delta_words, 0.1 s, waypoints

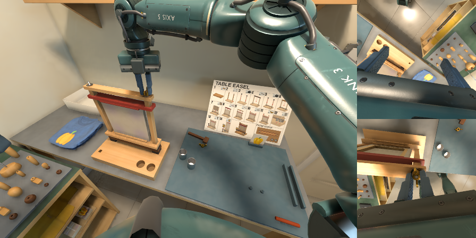R -111 229 408, 0 100 1, 100 0 2, 16. L -341 168 122, 0 100 0, -99 0 -17, 110. Base. Camera 608, 0 66 75, 100 0 0

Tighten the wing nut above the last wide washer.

R left 1 up 1 cw 37 close 16 L up 1 B500500500
